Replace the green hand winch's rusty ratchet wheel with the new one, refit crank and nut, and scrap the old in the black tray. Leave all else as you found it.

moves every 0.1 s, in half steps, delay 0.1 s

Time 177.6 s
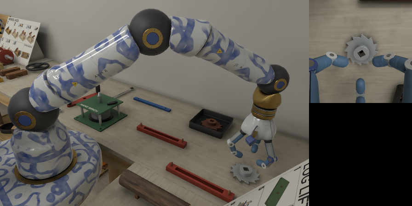C527 R576616386500600500459500591048t500468632i528516633m473516632e500525379

R491532493
R495536494
R498536498
R500532500
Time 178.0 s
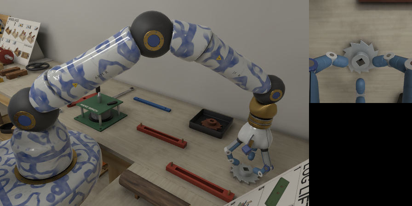C527 R575623385500600500459500591048t500468632i528516633m473516632e501526379

R500530500
R500522500
R500514500
hold
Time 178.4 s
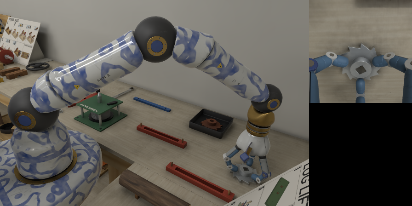C527 R575628385500600500459500591048t500468632i528516633m473516632e502529379

hold
hold
Rt500505500i495498500m504498500
hold
R500502500i495498500
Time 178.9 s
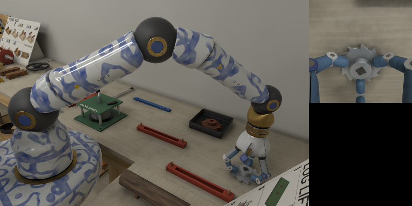C527 R575628385500600500459500591042t500471632i525514633m475515632e502529379

Rt500504500i495497500m504498500
Rt500506500i496497500m504498500
Rt500505500i500499500m504498500
Rt500499500i498499499m501500500
